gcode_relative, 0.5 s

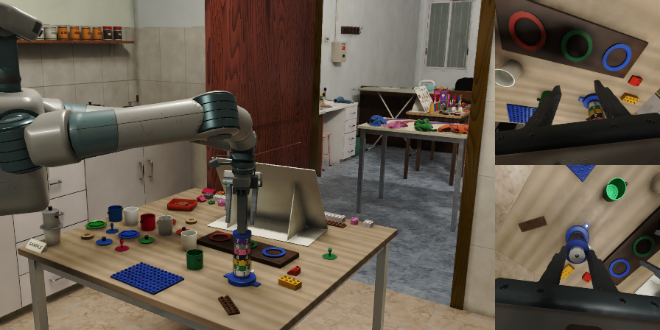R 661 -102 175, -1 0 -100, 46 89 0, 44. L 728 78 127, -19 -28 -94, 82 -57 0, 71. Base. Camera 81 -1469 710, 39 89 -23, 92 -40 1

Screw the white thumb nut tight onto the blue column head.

T1 G91 G1 X0.4 Y0.2 Z-0.1 A-0.1 B0.1 C59.6 S44.0
